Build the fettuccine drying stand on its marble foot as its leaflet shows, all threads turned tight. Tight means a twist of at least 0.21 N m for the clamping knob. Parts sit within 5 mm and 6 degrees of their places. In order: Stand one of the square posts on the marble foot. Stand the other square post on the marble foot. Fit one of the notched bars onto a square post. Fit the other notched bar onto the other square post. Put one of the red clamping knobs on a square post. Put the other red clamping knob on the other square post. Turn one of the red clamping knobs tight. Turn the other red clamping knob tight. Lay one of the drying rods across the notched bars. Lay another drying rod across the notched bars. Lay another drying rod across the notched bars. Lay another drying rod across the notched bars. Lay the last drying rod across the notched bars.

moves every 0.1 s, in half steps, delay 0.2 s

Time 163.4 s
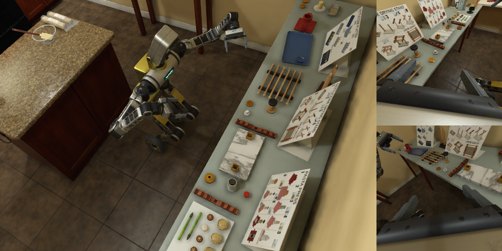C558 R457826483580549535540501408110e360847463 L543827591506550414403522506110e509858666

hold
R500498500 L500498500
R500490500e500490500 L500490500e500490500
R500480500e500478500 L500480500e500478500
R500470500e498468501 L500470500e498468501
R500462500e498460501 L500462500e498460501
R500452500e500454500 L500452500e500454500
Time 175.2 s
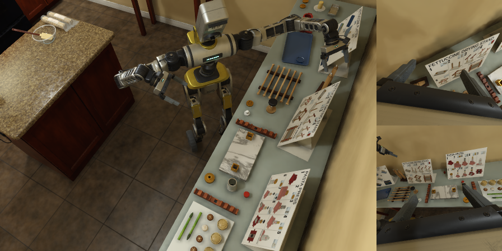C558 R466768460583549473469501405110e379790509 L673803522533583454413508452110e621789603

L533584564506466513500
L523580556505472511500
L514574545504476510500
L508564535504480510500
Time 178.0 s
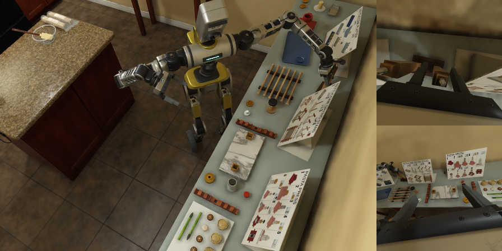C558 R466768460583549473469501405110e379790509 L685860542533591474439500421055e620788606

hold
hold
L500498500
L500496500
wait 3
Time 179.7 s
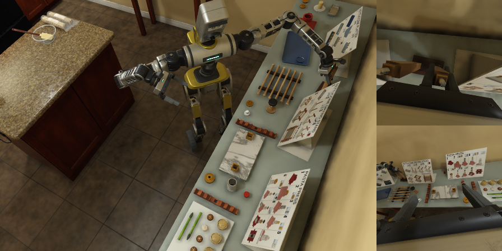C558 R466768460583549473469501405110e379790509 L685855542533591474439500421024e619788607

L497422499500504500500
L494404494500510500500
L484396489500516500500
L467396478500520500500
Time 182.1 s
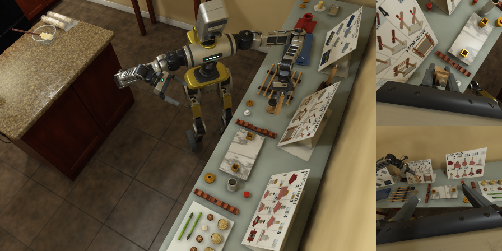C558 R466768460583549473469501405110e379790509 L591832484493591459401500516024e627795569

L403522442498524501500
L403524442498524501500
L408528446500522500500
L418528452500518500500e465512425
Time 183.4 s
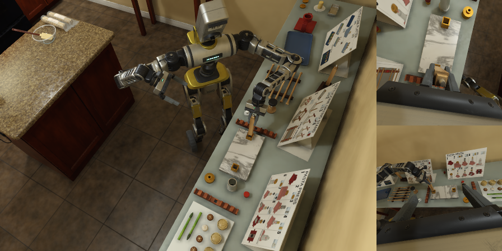C558 R466768460583549473469501405110e379790508 L554844462481591463411500546024e615804533

L499522498
L500528500
L499534503
L500546500
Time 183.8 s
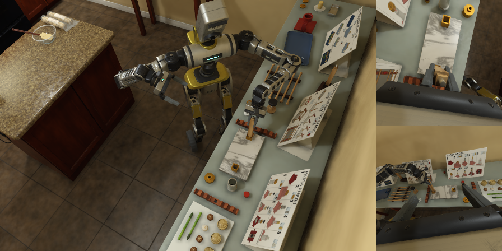C558 R466768460583549473469501405110e379790508 L554849461481591463411500546024e614805533

L502538499
L500514500
hold
hold
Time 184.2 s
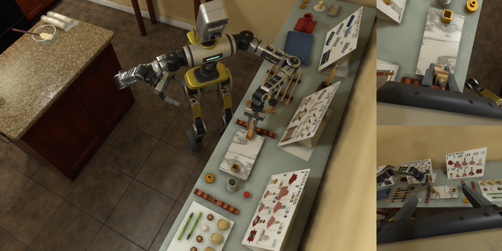C558 R466768460583549473469501405110e379790508 L554856461481591463411500546024e614809534

hold
L500502500501500502531
hold
L500500500500500500500
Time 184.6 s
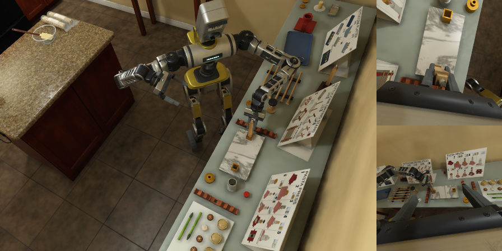C558 R466768460583549473469501405110e379790508 L554856461480591463411500546054e614809534

hold
L501490502
L502470503
L504448507
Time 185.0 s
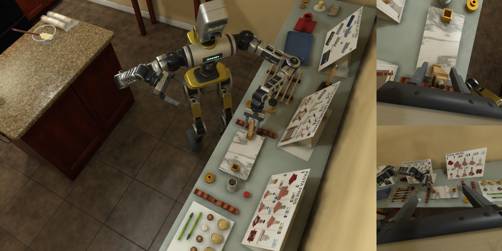C558 R466768460583549473469501405110e379790508 L554855462480591463411500546055e614808534

L505432509
L506422510
L505412509
L504412507
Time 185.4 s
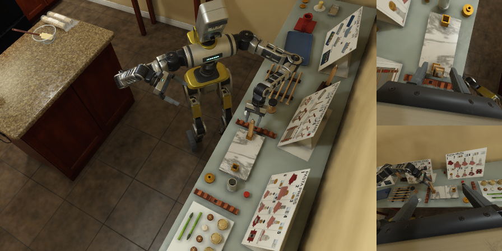C558 R466768460583549473469501405110e379790508 L555842463480591463411500546055e615803534

L502416503
L500428500
L500442500
L500464500
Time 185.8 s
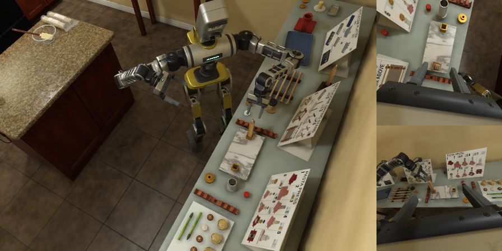C558 R466768460583549473469501405110e379790508 L556824464481591463411500546055e615795533

L500484500
hold
hold
hold
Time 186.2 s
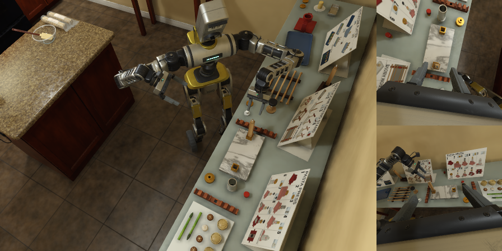C558 R466768460583549473469501405110e379790508 L556819464480591463411500546055e615793532

hold
hold
L499502498
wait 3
L503500501e501492502
L513498499499496498500e505490509
L534494493496492498500e508490516
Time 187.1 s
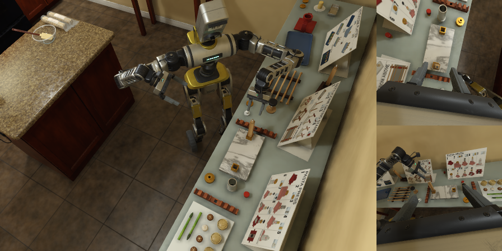C558 R466768460583549473469501405110e379790509 L556820464481591463411500546055e615793532

L559492489495488496500e517492527
L586488487496482493500e519484535
L610484488495476491500e525478548
L632478494492470491500e529478562
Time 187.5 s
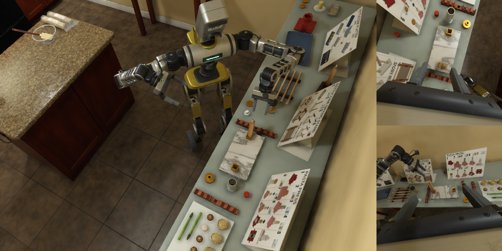C558 R466768460583549473469501405110e379790509 L567818462487590459408504538055e618790537

L655474503490466492500e530480575
L673472518490462492500e528484584
L689470536489458490500e524492589
L697470557489456490500e520494601
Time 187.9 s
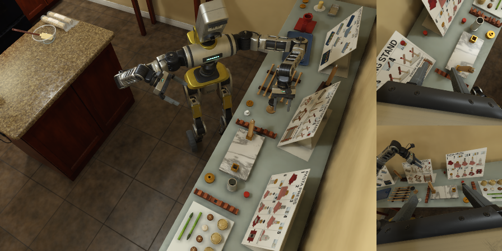C558 R466768460583549473469501405110e379790508 L600813463503588452402511514055e624786553

L700476581490454492500e513498605
L699482605490452495500e506510609
L690492625489452497500e496518608
L675504643491454501500
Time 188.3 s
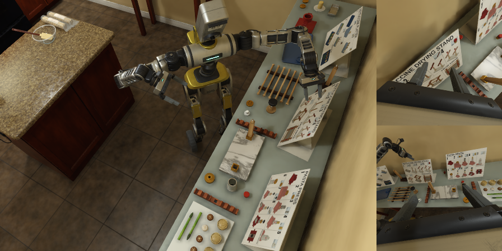C558 R466768460583549473469501405110e379789509 L647807483527583451405516475055e627786575

L657520655492454502500
Re499500498 L635536661493456504500e478538591
L611548662494460506500e472542581
L588558655495464508500e470544570
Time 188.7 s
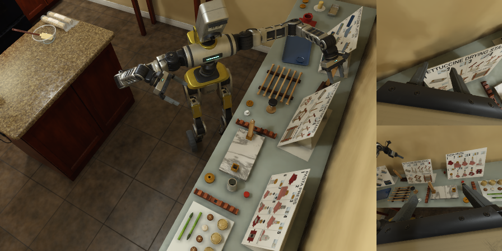C558 R466768460583549473469501405110e379790509 L679813517540581457417511445055e624793596

L567564642495468508500e470546558
L547568626496472509500e468546550
L531564608498476508500e472540538
L519556584498480508500e476532529
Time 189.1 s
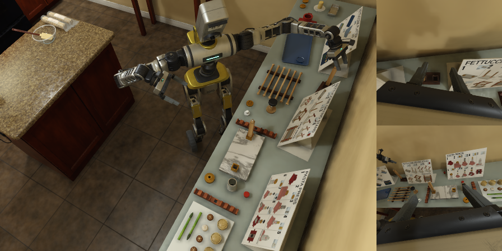C558 R466768460583549473469501405110e379789509 L691825543543582463430504429055e617803609

L511546564499486506500e480526522
L506532543499492506500e485520514
L502516522499496503500e493510507
hold
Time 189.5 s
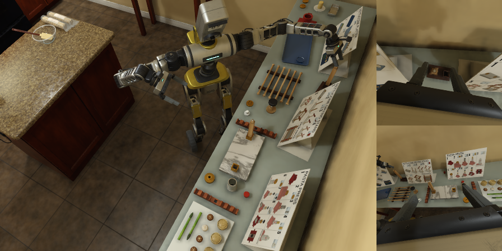C558 R466768460583549473469501405110e379789509 L694835558543584466438500421055e613808614

hold
hold
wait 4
L502522496500498500500
L506548494
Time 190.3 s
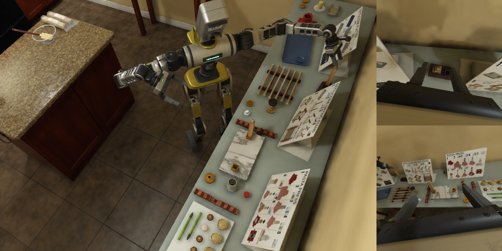C558 R466768460583549473469501405110e379789509 L694835559543584466439500421055e612809615

L510570494
L510578494500498500500e500512496
L510570494
L507556496
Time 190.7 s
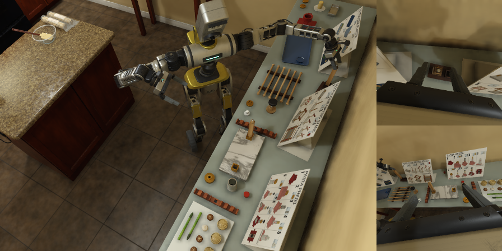C558 R466768460583549473469501405110e379789509 L696847557543584467439500420055e612810614

L505540497
L502530496
L503516498
hold
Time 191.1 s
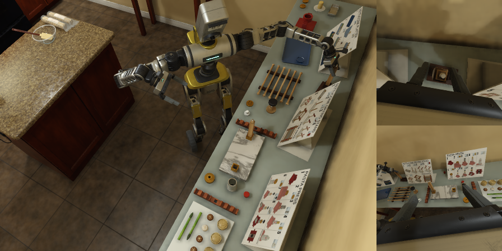C558 R466768460583549473469501405110e379789509 L697858556544584467440500420055e613811613

hold
hold
L500500500500500500460
L500500500500500500460
L500500500500500500460
